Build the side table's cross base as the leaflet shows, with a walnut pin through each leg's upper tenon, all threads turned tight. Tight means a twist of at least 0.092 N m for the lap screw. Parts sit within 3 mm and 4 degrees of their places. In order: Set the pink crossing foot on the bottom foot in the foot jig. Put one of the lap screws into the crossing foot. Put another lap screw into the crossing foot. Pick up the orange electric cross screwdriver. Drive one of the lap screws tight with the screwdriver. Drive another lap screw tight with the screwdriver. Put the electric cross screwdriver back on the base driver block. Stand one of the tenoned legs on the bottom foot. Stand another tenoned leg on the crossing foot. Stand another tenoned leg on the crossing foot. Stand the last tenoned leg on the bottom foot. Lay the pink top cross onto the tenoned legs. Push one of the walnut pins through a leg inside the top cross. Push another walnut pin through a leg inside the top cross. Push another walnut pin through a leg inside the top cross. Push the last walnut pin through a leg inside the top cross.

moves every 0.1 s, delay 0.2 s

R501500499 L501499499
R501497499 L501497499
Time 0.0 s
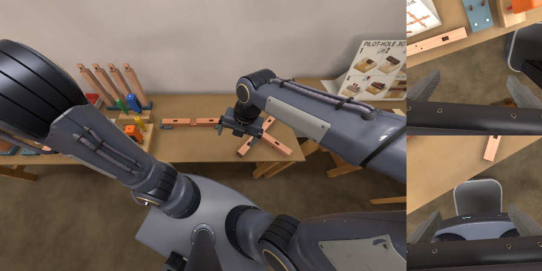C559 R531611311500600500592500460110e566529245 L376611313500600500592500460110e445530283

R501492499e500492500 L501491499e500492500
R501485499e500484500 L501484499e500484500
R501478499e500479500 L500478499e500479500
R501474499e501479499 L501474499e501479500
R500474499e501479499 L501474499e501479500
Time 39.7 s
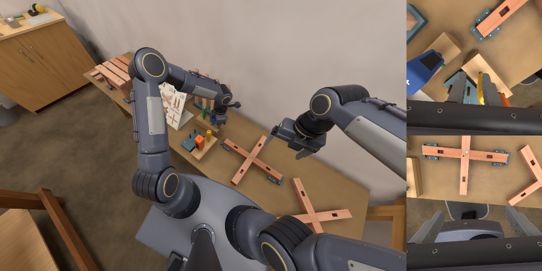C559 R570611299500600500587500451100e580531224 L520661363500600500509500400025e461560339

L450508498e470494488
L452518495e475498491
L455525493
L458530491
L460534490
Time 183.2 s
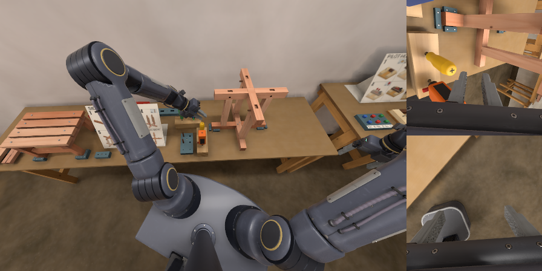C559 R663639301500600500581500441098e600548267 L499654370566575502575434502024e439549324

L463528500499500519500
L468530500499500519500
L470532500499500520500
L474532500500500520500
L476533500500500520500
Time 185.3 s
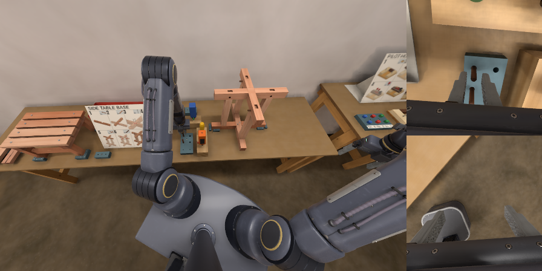C559 R663640301500600500581500441098e599548266 L466698370500600500600500504024e467565343

L500499499500500500476
hold
hold
hold
hold
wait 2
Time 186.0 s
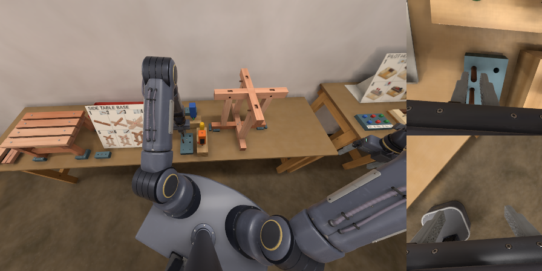C559 R663639301500600500581500441098e599548266 L466698371500600500600500504011e467566343

hold
L499490500
L500479500
L504469502503500499500
L509464505506499497500
L517463509511499494500
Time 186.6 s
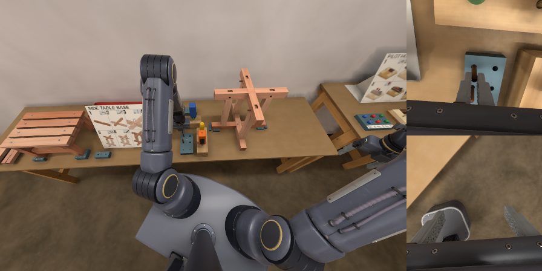C559 R663639301500600500581500441098e600548266 L466694371500600500600500504009e467563341

L523466511514499492500
L526468513517499491500
L527471512517499491500
L527473511517499491500
L528473510517499491500
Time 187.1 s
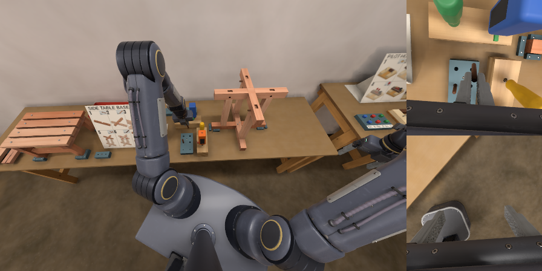C559 R663640301500600500581500441098e599548267 L476676376511597522599488504009e462549329

L530473509518500492500
L532474507518500493500
L536475503518500494500
L538477499518501495500
L542480492518501498500e527499499
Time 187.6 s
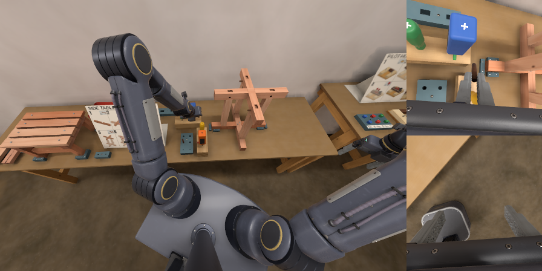C559 R663639301500600500581500441098e600549267 L493661381524582551596472499009e458543322

L544483487517501502500e540500497
L543485482517500505500
L538487481517498507500
L532488482517496508500
L527488485517495508500
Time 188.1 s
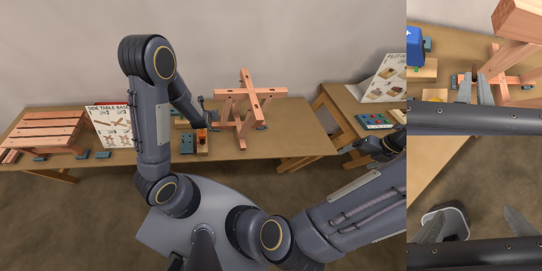C559 R663640301500600500581500441098e599548267 L515651377526562574596474488009e474542319

L522487488517494507500
L518486491517494506500
L516485494517494505500
L514485495517494504500
L512485496517494504500
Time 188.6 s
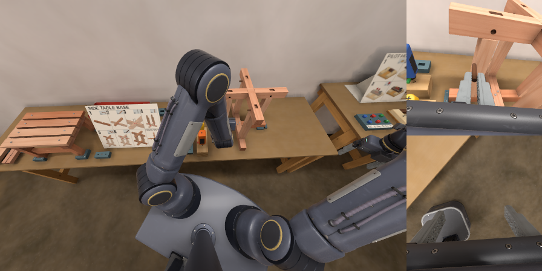C559 R662640301500600500581500441098e599548267 L530644369511537592599491492009e502547310

L511484498518494504500
L509485503516494503500
L507488507513495502500
L503493511508498501500
L500497513
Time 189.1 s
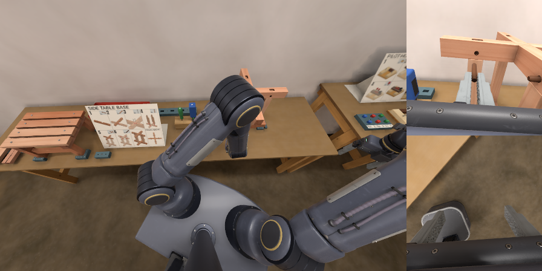C559 R662640301500600500581500441098e599548267 L537636369498507600600499502009e519556302

L498499509500500500500
hold
hold
hold
hold
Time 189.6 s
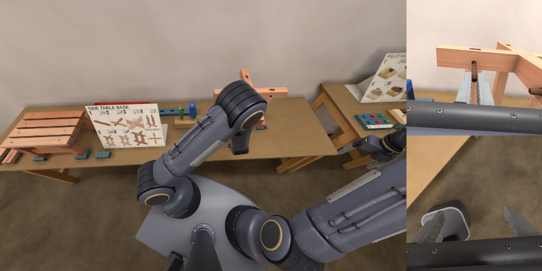C559 R662640301500600500581500441098e599548267 L538635373496500600600500504009e521559303

hold
L498499500
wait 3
L498499500501500500500
L498499501502500500500
L498498502503500500500
L498498503503500500500
L498499503502500500500
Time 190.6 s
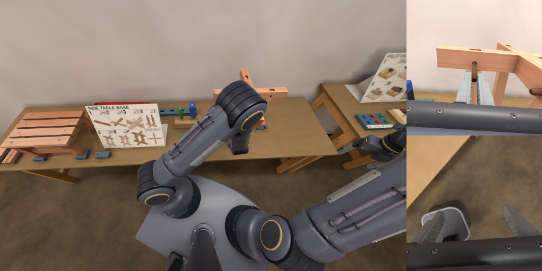C559 R662640301500600500581500441098e599548267 L538634374496499600600500504009e522560303

L498499504
L499499505
L499499505
L499499505
L498499505
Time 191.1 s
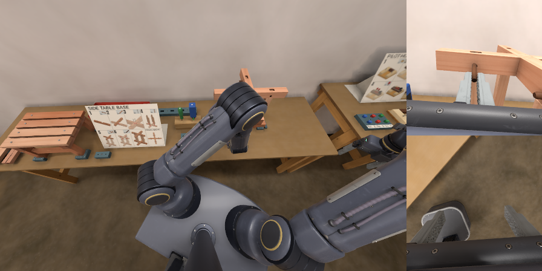C559 R662640301500600500581500441098e599548267 L538634376496496600600500504009e522561304

L498500506
L498500506
L499499506
L499499499
hold
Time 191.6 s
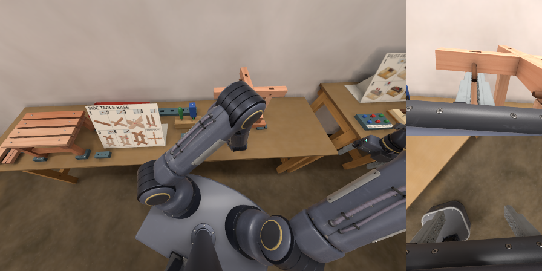C559 R662640301500600500581500441098e599548267 L538634379496496600600500504009e522561306

hold
hold
hold
hold
L498499498
L498499496
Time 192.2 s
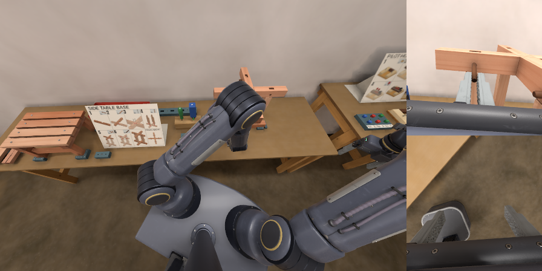C559 R662640301500600500581500441098e599548267 L538634378496496600600500504009e522561306

hold
hold
L499499499
hold
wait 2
L499499501
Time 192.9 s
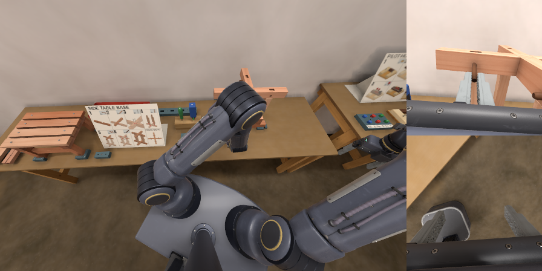C559 R662640301500600500581500441098e599548267 L538634377496496600600500504009e522561305

L499498502
L499497503
L499498504
L499499506
L499499507
L499500500
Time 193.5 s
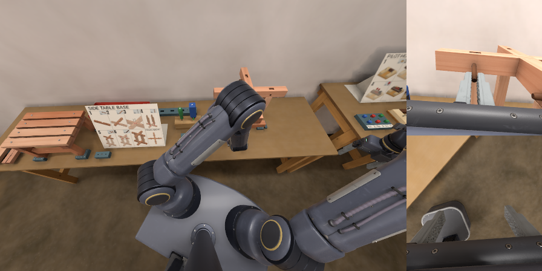C559 R662639301500600500581500441098e599548267 L538634378496496600600500504009e522561305

L499499498
hold
hold
hold
hold
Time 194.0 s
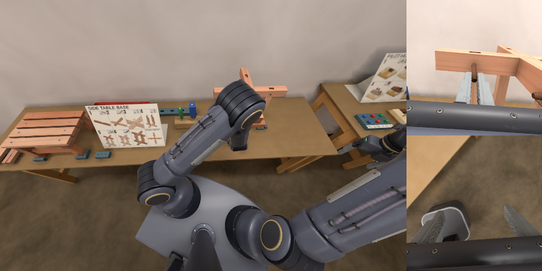C559 R662640301500600500581500441098e599548267 L538634378496496600600500504009e522561305

L499499498
L499499496
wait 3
L498500500501500500500
L498500500503501500500
L498500501504502500500
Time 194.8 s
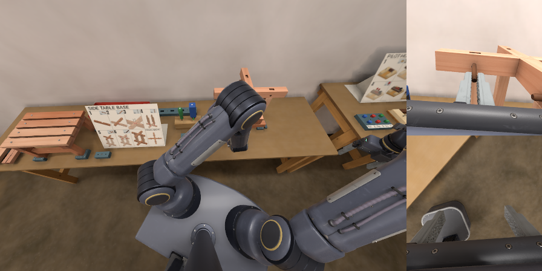C559 R662640301500600500581500441098e599548267 L538633377496496600600500504009e522561305

L499500501503502500500
L499499502502501500500
L499499504
L498499506
L499499506
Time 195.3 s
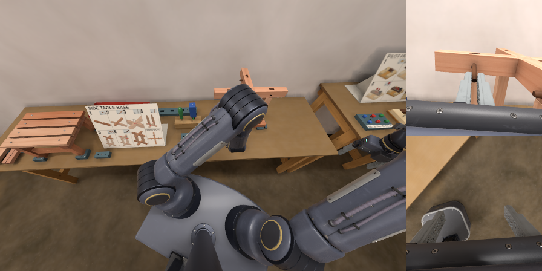C559 R662640301500600500581500441098e599548267 L538634378498491600600501502009e524563305

L499499507
L499499499
hold
hold
hold
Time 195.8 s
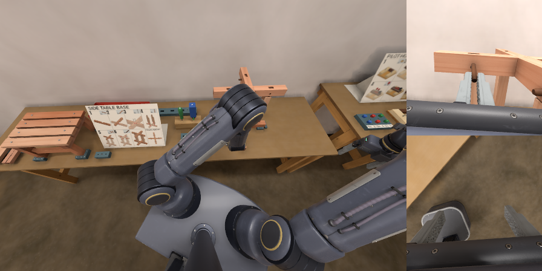C559 R662640301500600500581500441098e599549267 L538634379498491600600501502009e524563306

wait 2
L499499498
L499499496
hold
L499499499
hold
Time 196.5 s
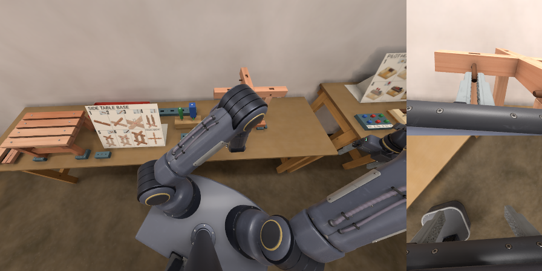C559 R662640301500600500581500441098e599548267 L538634378498491600600501502009e524563305

L499499500501500500500
hold
hold
L499499501501500500500
L499499502503501500500
L499499503
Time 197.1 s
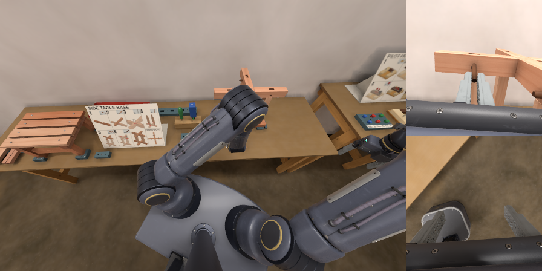C559 R662640301500600500581500441098e599548267 L538634377498491600600501502009e524563305

L498499505
L498499507
L499499507
L499500499
hold
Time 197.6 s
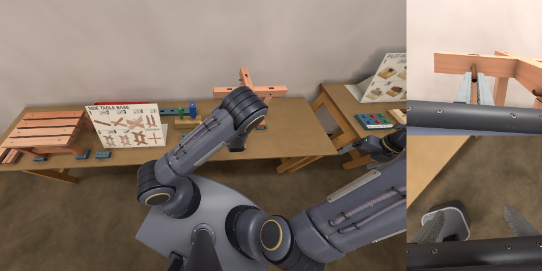C559 R662640301500600500581500441098e599548267 L538634379499488599600501501009e525565306

hold
hold
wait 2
L499499500
L499499498
L499499496499500500500
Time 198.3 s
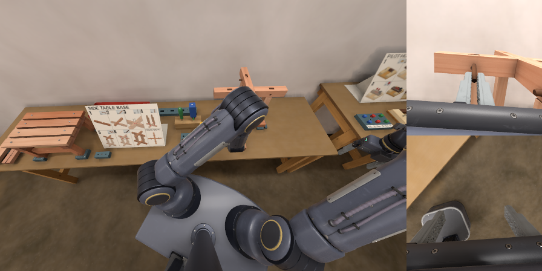C559 R662640301500600500581500441098e599548267 L538634378499488599600501501009e525565306

L499499495
L499499495497499499500
L499500494495499499500
L499500495494499499500
L499500496495499500500
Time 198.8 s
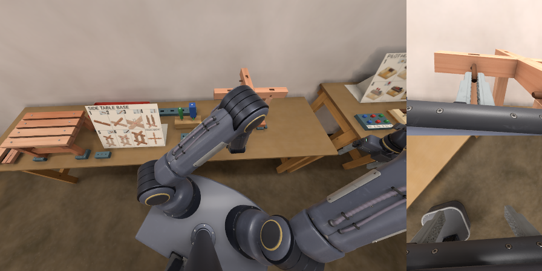C559 R662640301500600500581500441098e599548267 L538634376498492600600500502009e524563305

L499500497495499500500
L498499497496499499500
hold
hold
L499500500
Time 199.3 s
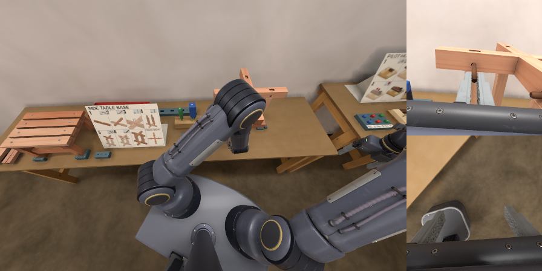C559 R662640301500600500581500441098e599548267 L538634374496500600600499504009e521559304

hold
hold
L498499501
L498499503
L498499504
L498500504
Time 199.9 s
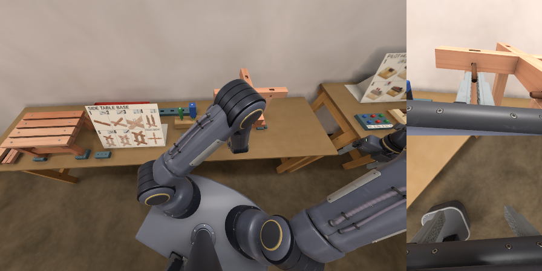C559 R662640301500600500581500441098e599548267 L538634375496500600600499504009e521559304

L499500505
L499499505
L498499505
L498499505
L499499505
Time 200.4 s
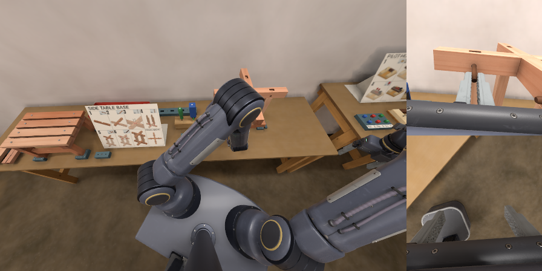C559 R662640301500600500581500441098e599548267 L538634377496500600600500504009e520559305

L499499505
L498499505
L498500504
L498499505
L498499505
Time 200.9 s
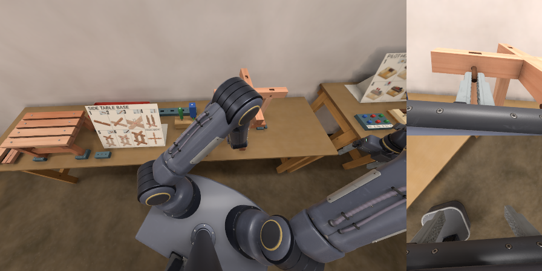C559 R662640301500600500581500441098e599548267 L538634380496500600600499504009e520560307

L498499505
L499500505
L499499505
L498499505
L498499505
